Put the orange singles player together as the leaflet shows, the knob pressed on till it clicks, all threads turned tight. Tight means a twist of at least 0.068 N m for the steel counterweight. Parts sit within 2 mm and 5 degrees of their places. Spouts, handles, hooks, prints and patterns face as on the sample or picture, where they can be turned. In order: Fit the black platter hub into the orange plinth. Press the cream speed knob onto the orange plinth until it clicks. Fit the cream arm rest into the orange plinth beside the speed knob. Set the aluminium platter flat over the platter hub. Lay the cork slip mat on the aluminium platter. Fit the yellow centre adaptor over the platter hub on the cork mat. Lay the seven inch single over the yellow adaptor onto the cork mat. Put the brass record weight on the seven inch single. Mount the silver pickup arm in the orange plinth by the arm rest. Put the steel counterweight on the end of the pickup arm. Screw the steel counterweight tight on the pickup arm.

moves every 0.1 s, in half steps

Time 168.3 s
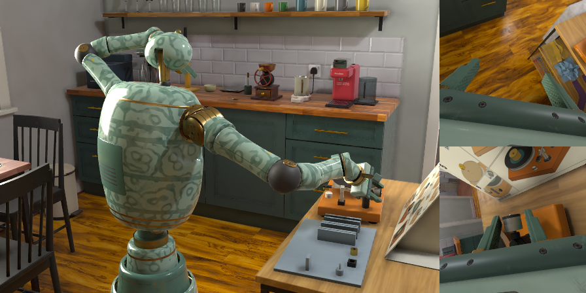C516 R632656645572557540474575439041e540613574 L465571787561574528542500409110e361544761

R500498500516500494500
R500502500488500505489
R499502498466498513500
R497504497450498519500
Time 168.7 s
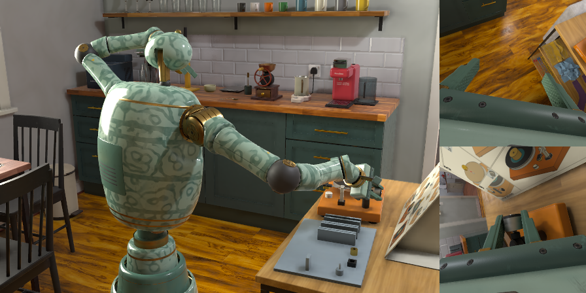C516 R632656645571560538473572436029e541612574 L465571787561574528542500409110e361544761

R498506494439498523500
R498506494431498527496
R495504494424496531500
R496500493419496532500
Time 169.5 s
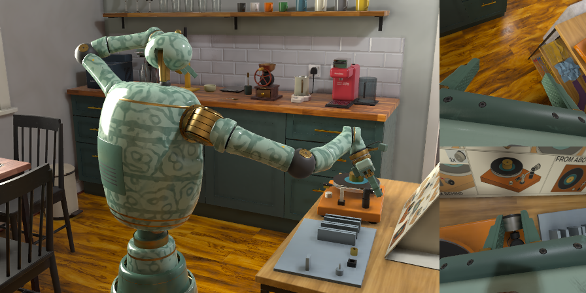C516 R631656643538581455470465411028e558616616 L465571788561574528542500409110e361544761

R497496497453498516500
R497498497467498510500
R497500497480500507500
hold
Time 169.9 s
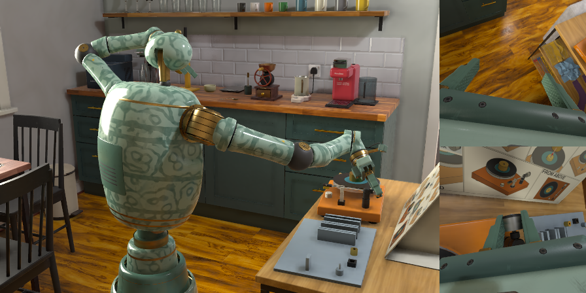C516 R631656643532569435476440424028e559615630 L465571788561574528542500409110e361544761

hold
R498500501516500494513
R500502503532502488500 L499500498
R500504500550502481500
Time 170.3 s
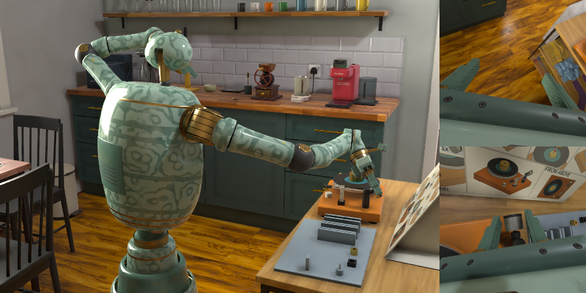C516 R631656643534575443473450418041e559616624 L465571788561574528542500409110e361544761

R501504502566504476500
R503502503579504470500
R502500506588504465500
R502498506591504465500
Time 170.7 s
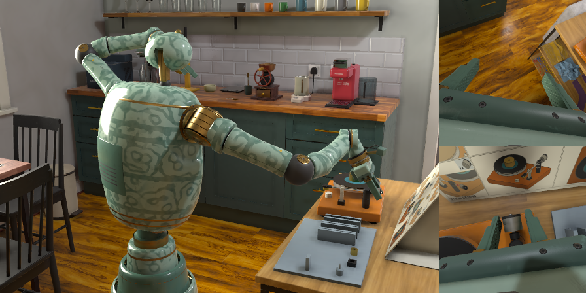C516 R631657644551585488465508407041e553617597 L465571787561574528542500409110e361544761

R502494506588502467500
R504492507583502468500
R504490507575502471500
R501492504561500477500e463494453
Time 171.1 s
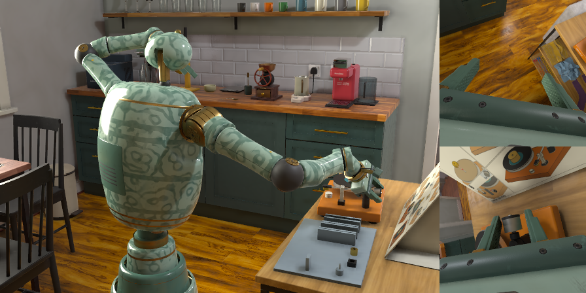C516 R632656645570563533471568432041e542612576 L465571787561574528542500409110e361544761

R500496503544500484494
R500498500516500494500
R499502498488500505486
R500502497465500511500
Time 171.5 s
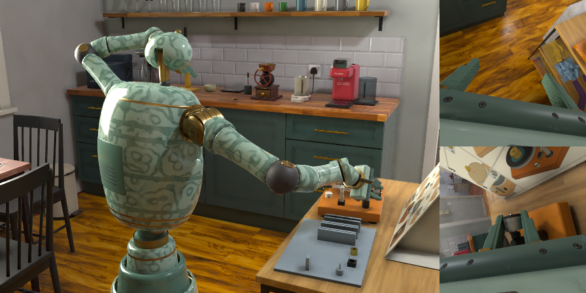C516 R632656645573554542475578442028e540612573 L465571787561574528542500409110e361544761

R499506496450498519500
R498506494440498525500
R495504494431496527500
R495504494422496529500
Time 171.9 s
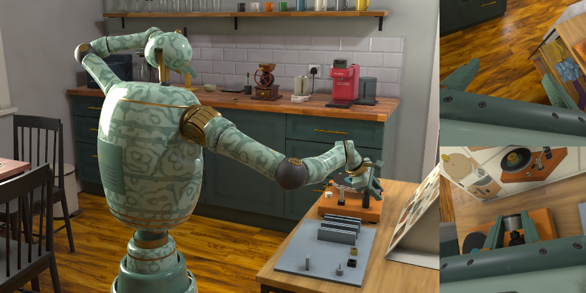C516 R631657644561578513467540415029e548614584 L465571787561574528542500409110e361544761

R495502494419496532500
R496500495419498532500
R496500495422498529500
R496498495433496526500
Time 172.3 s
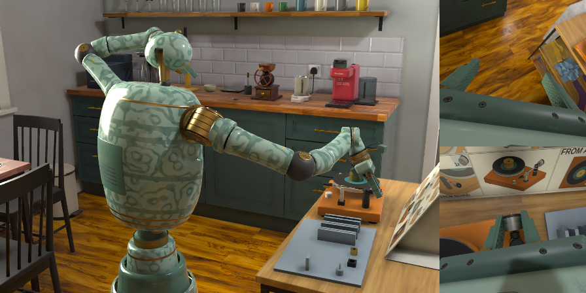C516 R631656643542584465468478408028e557616610 L465571787561574528542500409110e361544761

R496496495440498522500
R496496495452500517500
R497498497466500513500
R499500498493500504500
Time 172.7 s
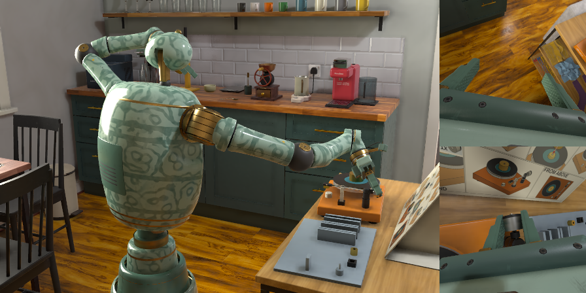C516 R631655643532571437475442422028e559615628 L465571788561574528542500409110e361544761

R498502501519500492513
R500504500545502482500
R501504502563504475500
R503504503579504470500
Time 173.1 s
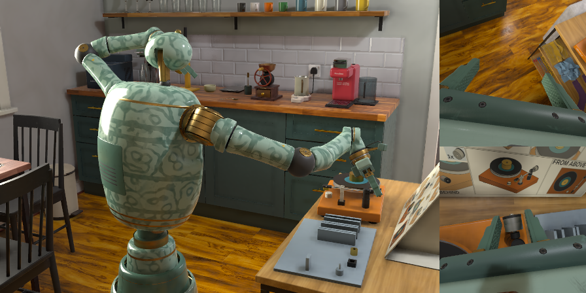C516 R631656643540582459469470410041e558616614 L465571787561574528542500409110e361544761

R501502504588504467500
R502498506589504466500
R502496506588504465500
R504494507583504468500
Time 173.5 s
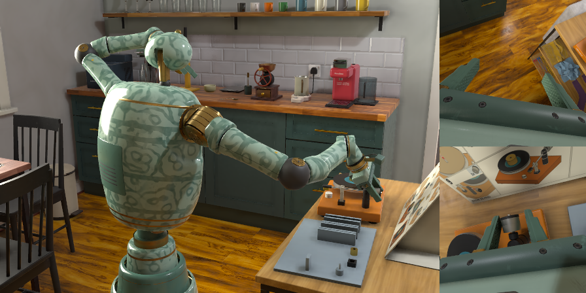C516 R631657644561579512466539414041e548615585 L465571787561574528542500409110e361544761

R502490506578502471500
R501490504563500475500
R498494504547500481494
hold
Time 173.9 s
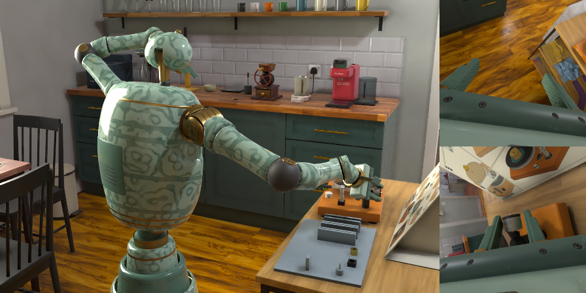C516 R632656645573553542475579444035e540611573 L465571787561574528542500409110e361544761

R500502500494498502490
R502500499471498512500
R499504496455500518500
R498506494442498521500
